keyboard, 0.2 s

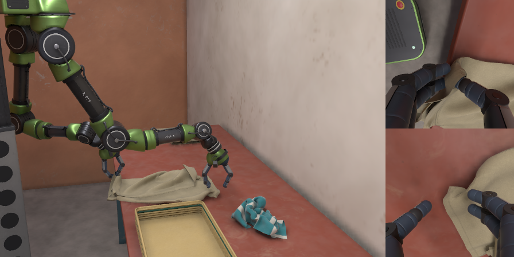R 98 675 1513, -1 100 0, -100 -1 9, 50, tips 0 -34 146, 12 33 147, -12 33 147. L -349 695 1654, 19 98 -1, 91 -17 38, 0, tips 0 5 142, 12 -8 145, -12 -8 145. Base. Camera 1539, 0 28 96, 100 0 0

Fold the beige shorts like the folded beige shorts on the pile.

R> d3 f9 w8 q1 j1
